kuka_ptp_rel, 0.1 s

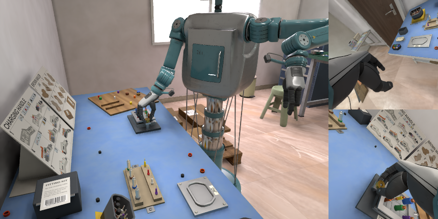R joints 29 2 -41 90 -16 -93 66, 495 -86 65, 1 1 -100, 88 -47 0, 16, tips 11 30 124, 23 61 125, 5 62 125. L joints 71 101 -76 123 56 -62 64, 378 499 247, 0 0 -100, -87 -50 0, 26, tips 15 -18 124, 15 -75 125, 7 -43 74. Torso joints 424. Base. Camera 1182 685 554, -67 -63 -39, -68 73 -2

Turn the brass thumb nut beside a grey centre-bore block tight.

R: PTP_REL {A1 0.32, A2 -1.35, A3 0.52, A4 -1.47, A5 -1.50, A6 -1.53, A7 2.17}
R: GRIP(1.3)
